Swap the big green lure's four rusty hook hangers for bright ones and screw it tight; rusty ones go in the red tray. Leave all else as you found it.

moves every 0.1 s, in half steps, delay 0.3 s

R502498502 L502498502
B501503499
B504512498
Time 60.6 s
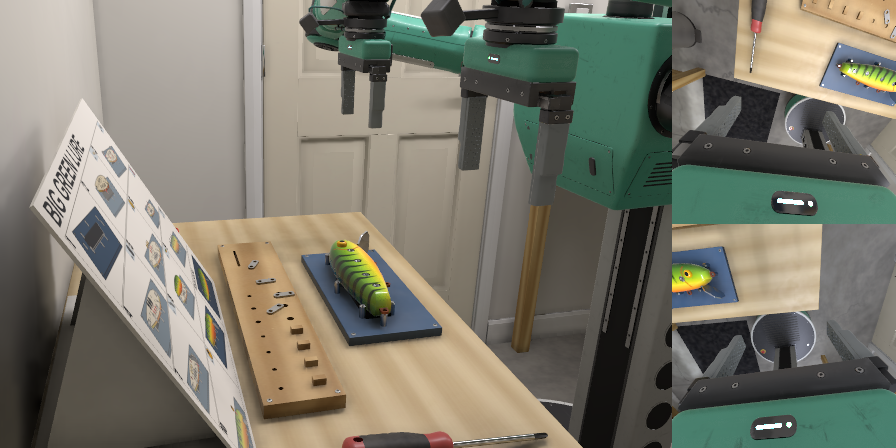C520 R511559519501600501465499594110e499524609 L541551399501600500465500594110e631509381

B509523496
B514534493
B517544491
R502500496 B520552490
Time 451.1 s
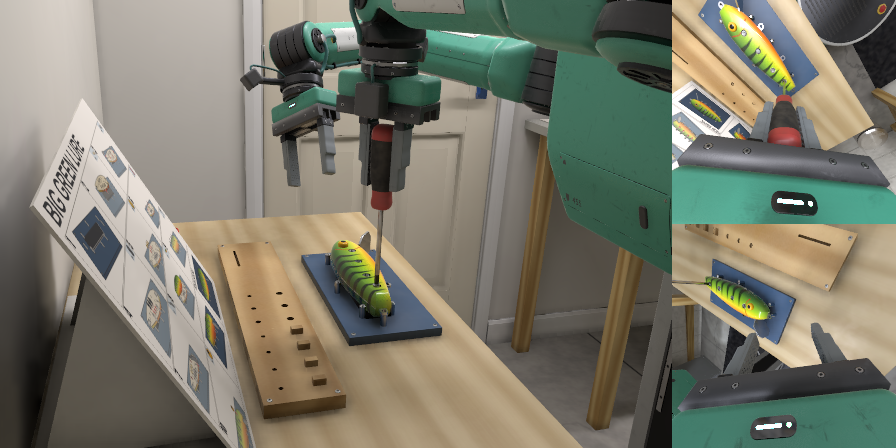C520 R492578495514586452432544559071e531531602 L515563434501600500574500433029e556507349

L502502498500612500500e481528512
L502496498500572500500
L502488498498518500500
L502488498498454500500
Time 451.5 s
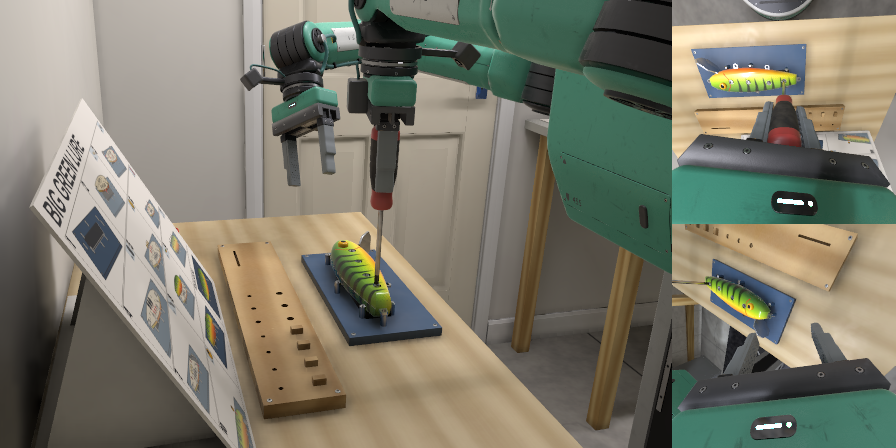C520 R492578495514586452432544559071e531531602 L515563435501600500505500400029e555511349

L504494500500406500500e497478514
L504498498500386502500
L504498498500382502500
L504500498500382500500
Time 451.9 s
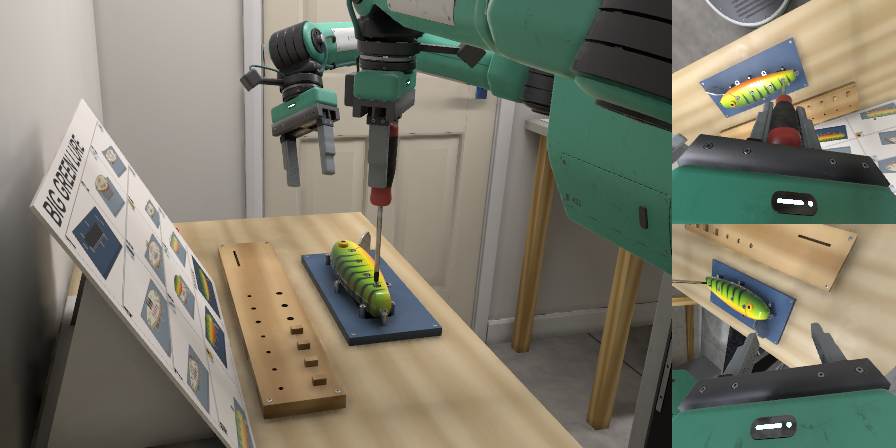C520 R492578495514586452432544559071e531531602 L515561434501600499478500402029e554511349

L504500498500382500500
L504500498500382500500e499476516
L506498498500382500500
L506498500500382500500e501472518
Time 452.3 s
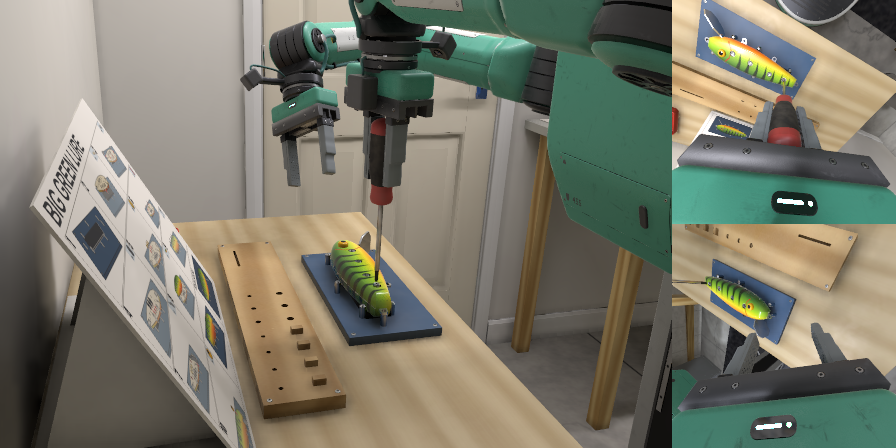C520 R492578495514586452432544559071e531531602 L515561434501600499561499420029e556506349

L506500500500382500500
L504498500500382500500e502468522
L504498500500382500500
L504500500500380500500e502466524
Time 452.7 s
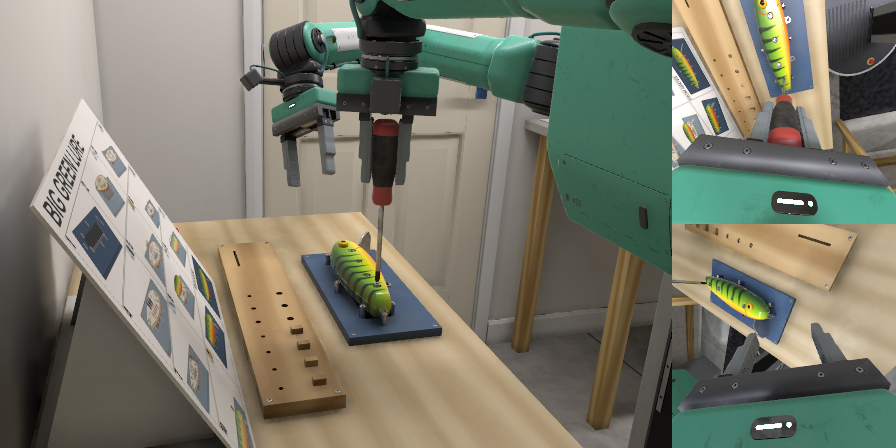C520 R492578495514586452432544559071e531531602 L516561434501600499600499497029e559500350

L504500500500382500500
L502498500500382502500e504464528
L502500500500382502500
L504500500500380500500e505462534
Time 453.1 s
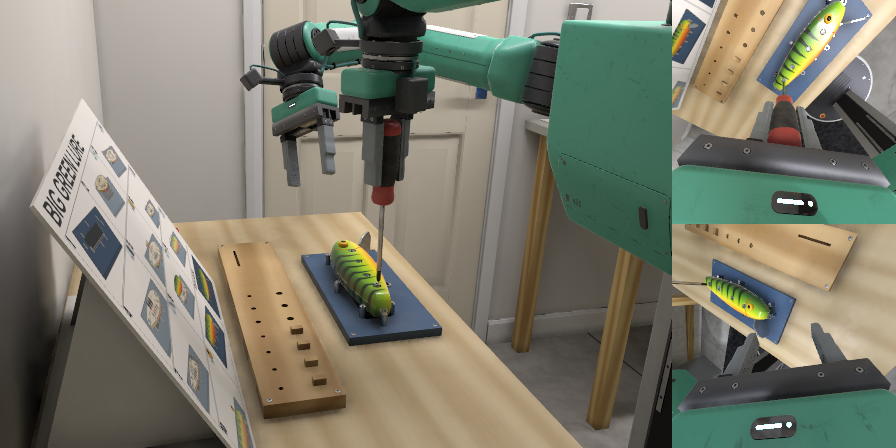C520 R492578495514586452432544559071e531531602 L516561435502600500565499576029e562492353

L502498498500380500500
L502498498500382502500e507460540
L502500500500382502500
L502498500500382500500e508460548
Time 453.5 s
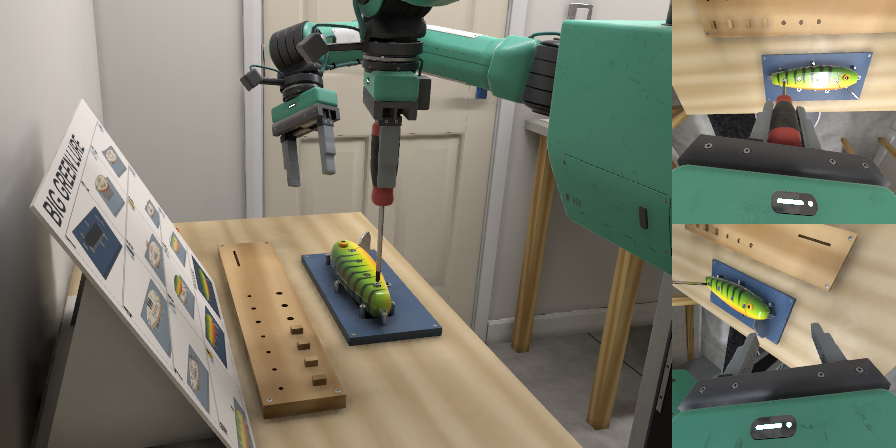C520 R492578495514586452432544559071e531531602 L516561435501600500482500598029e565483357

L502498498500390500500
L502498498500430502500
hold
hold
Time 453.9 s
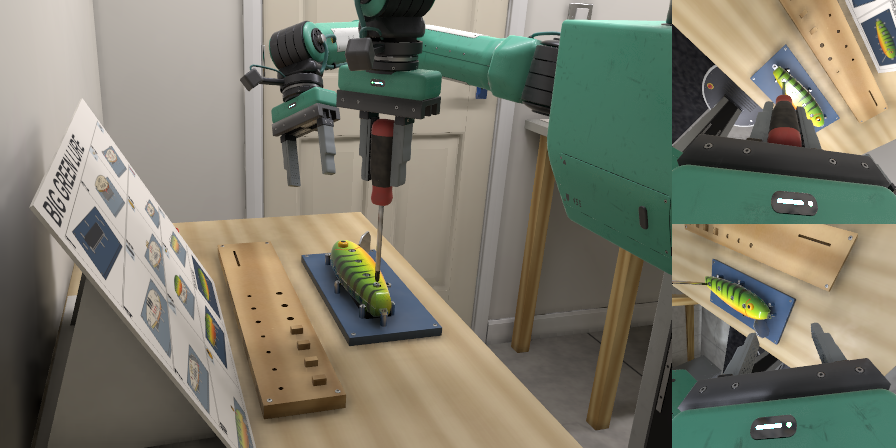C520 R492578495514586452432544559071e531531602 L515561435501600500418501557029e570473364

L502500498500500500500
hold
hold
L504504498
